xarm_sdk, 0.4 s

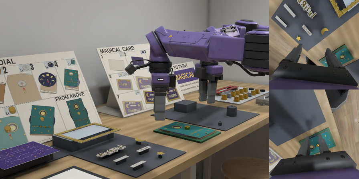R 420 93 105, 1 1 -100, -86 52 -1, 30. L 489 373 113, 0 0 -100, 42 -91 0, 80. Camera 62 1436 411, 42 -88 -20, -90 -43 0
right.set_servo_cartesian([420.5, 93.3, 104.8, -179.7, 0.8, -121.0])
right.set_gripper_position(273)
left.set_servo_cartesian([489.0, 373.3, 113.2, 180.0, -0.1, 25.1])
left.set_gripper_position(722)

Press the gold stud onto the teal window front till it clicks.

right.set_servo_cartesian([408.8, 74.5, 111.6, -180.0, -0.1, -121.1])
left.set_servo_cartesian([489.0, 374.0, 112.9, 180.0, -0.1, 25.1])
